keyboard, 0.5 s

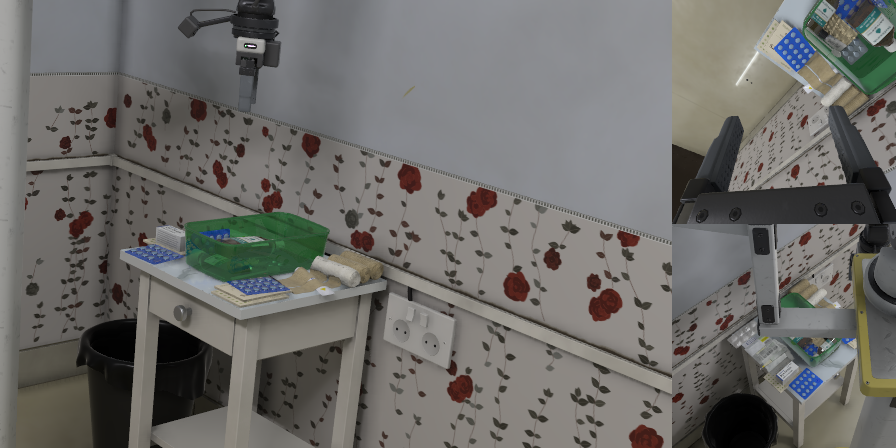R -102 267 1644, 0 100 0, 2 0 100, 68. Camera 1054, 3 26 97, 99 -11 0

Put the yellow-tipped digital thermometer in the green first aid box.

> a6 f14 w16 k1 e1 j2 x4
